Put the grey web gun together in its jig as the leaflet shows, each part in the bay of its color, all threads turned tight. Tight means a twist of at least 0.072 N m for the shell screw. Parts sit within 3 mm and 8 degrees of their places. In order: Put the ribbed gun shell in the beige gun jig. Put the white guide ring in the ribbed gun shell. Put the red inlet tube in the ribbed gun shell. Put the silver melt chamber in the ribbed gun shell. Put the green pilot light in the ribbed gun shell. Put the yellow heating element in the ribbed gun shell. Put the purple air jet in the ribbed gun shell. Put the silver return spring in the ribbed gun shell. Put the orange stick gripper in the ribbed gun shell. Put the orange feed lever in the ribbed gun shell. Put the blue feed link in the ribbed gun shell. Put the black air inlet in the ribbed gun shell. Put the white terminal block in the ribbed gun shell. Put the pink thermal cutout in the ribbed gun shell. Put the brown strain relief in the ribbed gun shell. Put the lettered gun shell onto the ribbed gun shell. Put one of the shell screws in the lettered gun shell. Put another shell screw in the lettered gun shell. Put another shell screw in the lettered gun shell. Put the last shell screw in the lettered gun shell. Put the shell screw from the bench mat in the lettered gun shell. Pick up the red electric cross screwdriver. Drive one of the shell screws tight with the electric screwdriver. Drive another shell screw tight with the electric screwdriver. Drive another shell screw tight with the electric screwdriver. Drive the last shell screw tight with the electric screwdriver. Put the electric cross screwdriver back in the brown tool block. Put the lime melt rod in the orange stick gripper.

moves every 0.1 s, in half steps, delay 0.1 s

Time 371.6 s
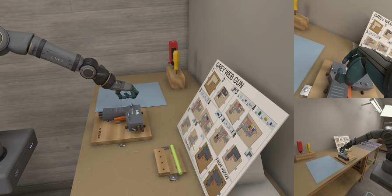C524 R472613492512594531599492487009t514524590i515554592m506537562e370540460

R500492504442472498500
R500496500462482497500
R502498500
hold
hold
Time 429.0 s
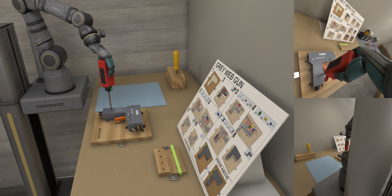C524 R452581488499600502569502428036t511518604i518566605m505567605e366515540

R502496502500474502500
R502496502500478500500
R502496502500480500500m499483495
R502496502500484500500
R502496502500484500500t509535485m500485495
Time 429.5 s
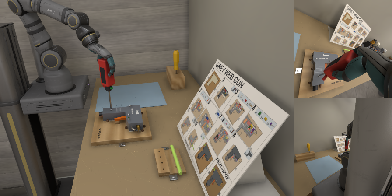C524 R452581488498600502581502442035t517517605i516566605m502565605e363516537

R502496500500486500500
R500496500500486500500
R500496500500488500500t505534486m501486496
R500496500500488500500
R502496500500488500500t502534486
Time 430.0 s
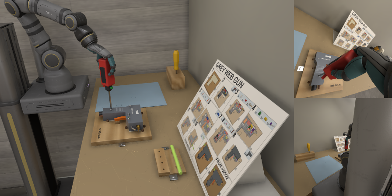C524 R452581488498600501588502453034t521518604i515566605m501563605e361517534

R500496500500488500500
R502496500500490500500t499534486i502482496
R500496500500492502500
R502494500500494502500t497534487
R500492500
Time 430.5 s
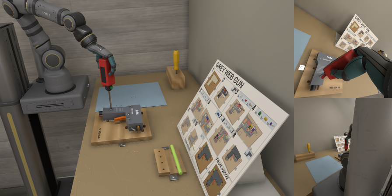C524 R452581488498600501592502461034t522518604i515566605m501563605e360518531

R500492500500500500500t495534486m502488496
R502494500500512500500
R502496500500526500500t495534487
R504498500500540500500
R504498498500548500500
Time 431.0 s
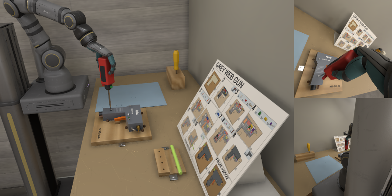C524 R452580488498600501590503456035t518518605i516566605m502564605e361517533

R504498498500550500500
R504498498500548500500t498534487m502485496
R502498500500534500500
R502498500
hold
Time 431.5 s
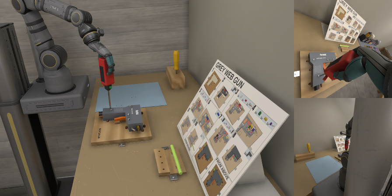C524 R452580488498600502571503430036t514517605i516566605m503565605e365515540

hold
hold
R516494504
R532490509
R552490515502500498500
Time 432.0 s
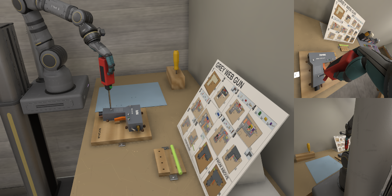C524 R453579488498600502569503428036t512517605i517566605m503566605e366515540

R565494520
R571496520
R571498520
R563498518500500498500
R550498515
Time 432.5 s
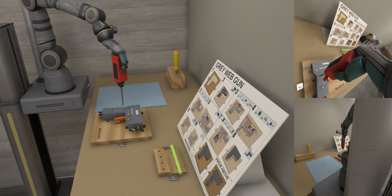C524 R465579492499600503569503428036t512517605i517566605m503566605e376513540

R530498509
hold
R506498502
hold
hold
hold
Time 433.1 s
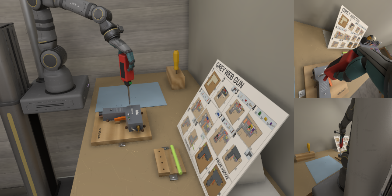C524 R472579494500600503569502428036t512517605i517566605m503566605e382513540

hold
R500500500502500498500
hold
R500502498i501483497m501483495
R500504498
R500504498
R500504500
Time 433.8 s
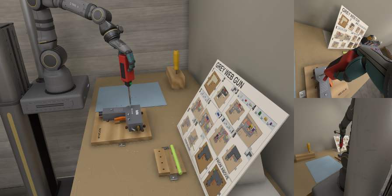C524 R472579494501600504569502428036t512517605i518566605m504566606e382513540

R500504500
R500506500
hold
hold
hold
hold
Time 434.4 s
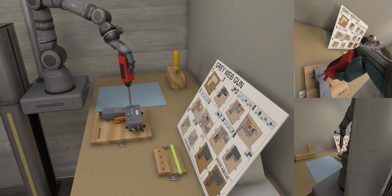C524 R472580494501600504569502428036t512517605i518566605m504566606e382513540

hold
hold
hold
hold
hold
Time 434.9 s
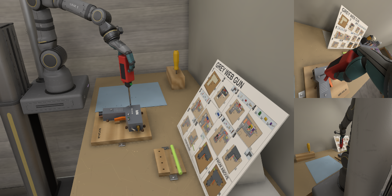C524 R472580493502600503569501428036t511517605i518566605m504566606e382513540

Rt504534487
hold
hold
hold
hold
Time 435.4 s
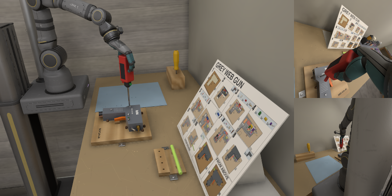C524 R472580494501600503569501428036t511517605i518566605m504566606e382513540

R502500500t505534487
R502498500
R502494500
R502490500
hold
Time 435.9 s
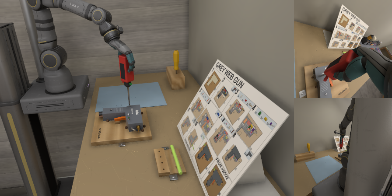C524 R472580494501600504569502428036t512517605i518566605m504566606e382513540

hold
hold
hold
R500498498t505534486
R500500498500500498500
R500502498
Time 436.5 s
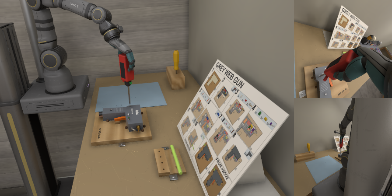C524 R472579494501600504569502428036t512517605i518566605m504566606e381513540

R500504498
R500504498
R500504500
R502504500
R502504500
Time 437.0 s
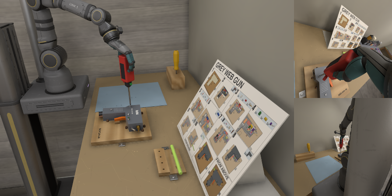C524 R471580493502600504569501428036t515517605i518566605m504566606e381513540

hold
hold
Rt501534486i499482496
hold
hold
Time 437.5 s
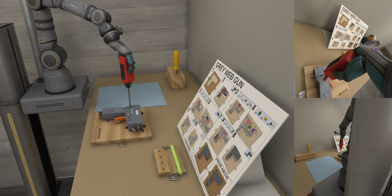C524 R472580493502600504569502428036t514517605i518566605m504566606e382513540

R500502500
R500506500
R500510500
R502512500
R502512500
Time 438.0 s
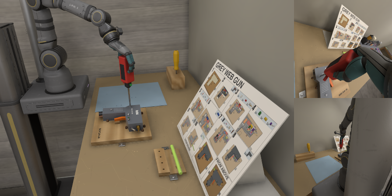C524 R471581493502600504569501428036t513517605i518566605m504565605e382513540

hold
R500512500
hold
hold
R502512500
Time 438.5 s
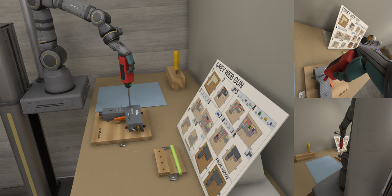C524 R471581494502600503569501428036t513517604i518565605m504565605e382513540

hold
R502514500
hold
hold
hold
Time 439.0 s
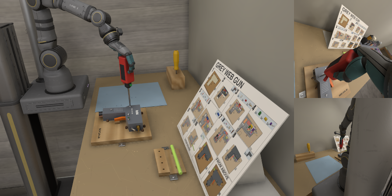C524 R471581494502600503569501428036t513517604i518565605m504565605e382513540

hold
hold
hold
R502514498
hold
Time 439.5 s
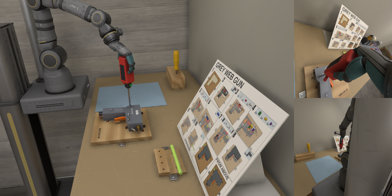C524 R472581494502600503569501428036t513517604i518565605m504565605e382513540

hold
R500514500
hold
Rt506534487i499484497
hold
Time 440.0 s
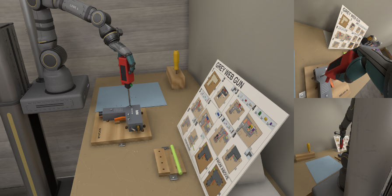C524 R472582494503600503570500428035t505518604i519564605m505567605e382513540

Rt514534487m498480494
hold
Rt517534487
hold
Rt518534487
hold
Rt519535486i497485497
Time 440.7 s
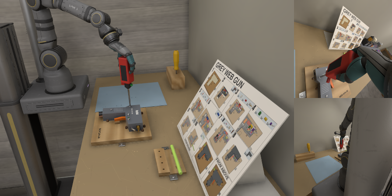C524 R472582494503600503571500429035t505518603i519564605m506568605e381513540

hold
hold
Rt520535486m497479494
hold
Rt521535485
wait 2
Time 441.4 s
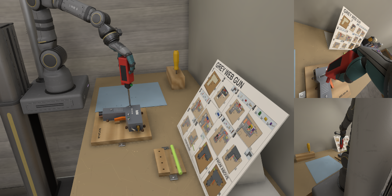C524 R472582494503600503571500430036t506518604i518564605m504568606e381513540

hold
R500516498
hold
hold
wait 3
R500510498
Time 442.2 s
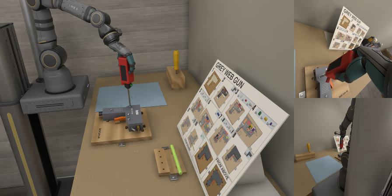C524 R472582494503600503571500430036t507518604i518565605m504568605e381513540

R500504498
R500502498
R500500498500504502500
R500498498500494502500
R500498498500480502500
R500498500500472502500
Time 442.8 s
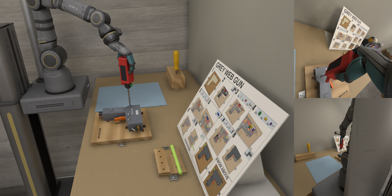C524 R472581494502600503572501430036t508518604i518565605m504568606e381513540

R502498502500468500500t519536485m499481494
R502496502500472500500
R502494502502476500500
R502494500500480502500
R502494500500484500500t512535484i499483496m500484495
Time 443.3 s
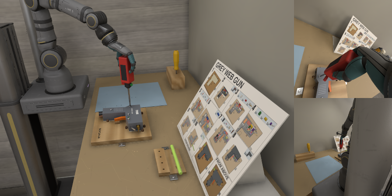C524 R471581494501600504586501450036t516517605i517565605m502565605e380513538

R502494500500486500500
R502494500500486500500
R500494500500486500500t508535485m502486495
R500496500500488500500t506534486m502486496
R500496500500488500500
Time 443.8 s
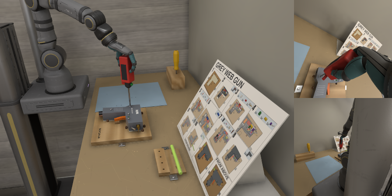C524 R471581494500600503593501462035t521518604i515566605m501564605e381513538

R500496500502488500500t503534486
R500496500502488500500t501534487
R500496500502490500500
R500494502500492500500t499533487
R500494500500494502500
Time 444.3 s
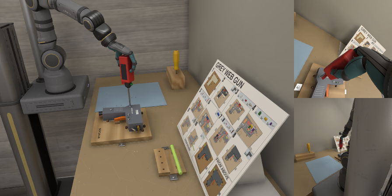C524 R471581494500600504596501471034t523518604i515566605m501563605e381513537

R500492500t497533487i502482497
R502492500500500502500
R502494500500514500500t495533487
R502496498500528500500
R502496498500540500500t494533487m502487496
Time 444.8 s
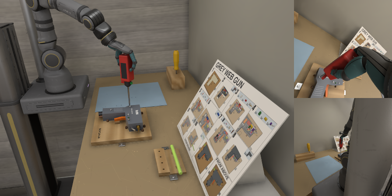C524 R471580494499600504596502472034t522518604i515566605m501563605e382513537

R502496498500546500500
R504496498500550500500
R502498498500548500500t496534486
R502498500500534498500
R502498500
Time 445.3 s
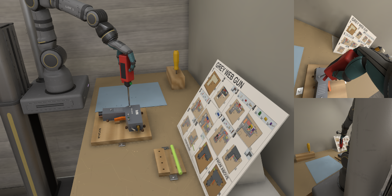C524 R471580494500600504583502444035t516517605i516566605m502565605e380513539

hold
R502498500500502500500
hold
hold
hold
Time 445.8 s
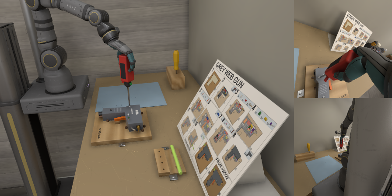C524 R472580494502600504578501437036t512517604i516566605m502566605e380513539

R499492478
R499490454500500498500t501533487i501482496m501483495
R498490428
R500494416500500496500
R500496418500500496500
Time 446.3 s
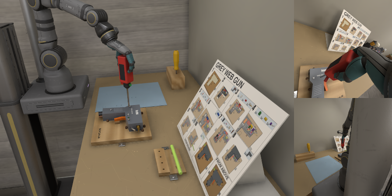C524 R471579486502600504578501437036t511517604i517565605m503566605e383513539

R500498430
R501498452
hold
hold
hold
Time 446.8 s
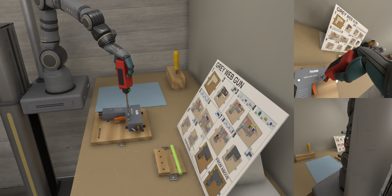C524 R471579475504600504578500437036t510517604i517565605m503566605e390514538

Rt504534487i500483497
hold
hold
R500500502
R500502502502500500500
R500504502
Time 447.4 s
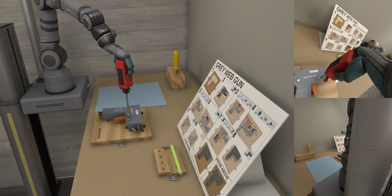C524 R471579475504600504578499437036t511517604i517565605m503566605e390514538

R500504500
R500504500
R500504500
R502504500
R502504500
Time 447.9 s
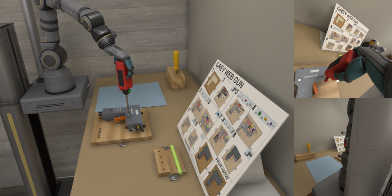C524 R471580475504600505578500437036t511517604i517565605m503566605e390514538

hold
Rt505534487
hold
hold
hold
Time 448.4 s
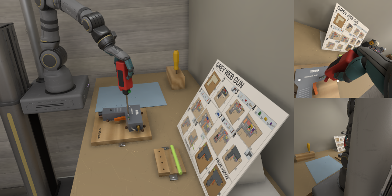C524 R471580475504600505578500437036t512517604i517565605m503566605e391514538

R502504500
R502506500
R500510500
R500512500
R500514500
